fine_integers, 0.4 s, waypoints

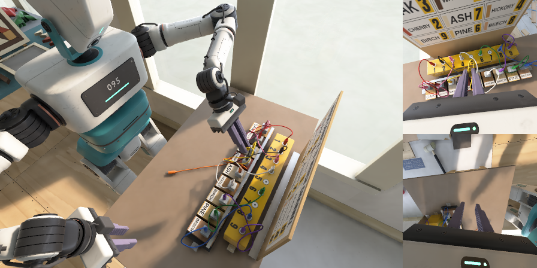R 400 -297 171, 7 25 -96, -97 26 0, 33. L 551 117 191, 55 -5 -83, -9 -100 0, 12. Base. Camera 655 -271 788, -35 49 -80, 84 53 -4
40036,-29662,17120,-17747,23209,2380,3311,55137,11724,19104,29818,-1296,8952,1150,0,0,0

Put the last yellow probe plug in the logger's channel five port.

40044,-29658,17105,-17746,23207,2384,3311,63557,9923,17551,26965,-2302,14315,0,-1,-1,0
